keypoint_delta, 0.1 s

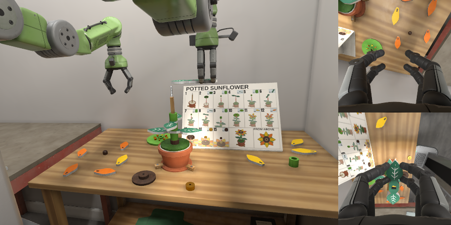R 119 70 656, 0 100 0, -22 0 -98, 20, tips 19 -17 146, 18 19 146, -18 19 146, -18 -19 146. L -226 119 887, 0 100 0, -100 0 -3, 45, tips 19 30 147, 18 -30 147, -18 -30 146, -18 30 146. Base. Camera 402, -2 26 97, 100 7 0

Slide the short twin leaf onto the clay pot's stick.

R473500518496500485504500514t500510496i502487495m502488496r502511496 L500500500495500501504500501t500501500i500499500m500500500r500500500 B500500500
